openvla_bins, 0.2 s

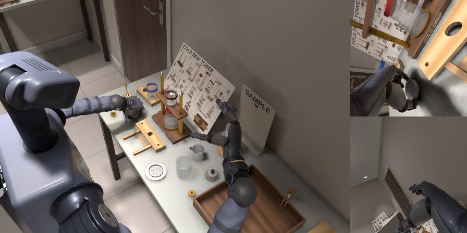R 91 8 926, -70 -48 53, 63 -77 13, 96, tips 15 -12 123, 21 106 124, 4 106 125, -13 107 122, -28 104 102. L -210 -20 1709, -20 35 92, -88 35 -33, 34, tips 15 -13 124, 15 -80 126, 7 -44 74, -10 -40 66, -22 -39 59. Base. Camera 1251, 0 -68 -73

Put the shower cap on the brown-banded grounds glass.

128 128 128 128 128 128 255 128 128 128 128 128 128 128 128 128 128 128 128 128 128 128 128 128 128 128 128 128 46 129 123 127 129 133 127 128 128 126 128 128 127 129 128 127 128 128 128
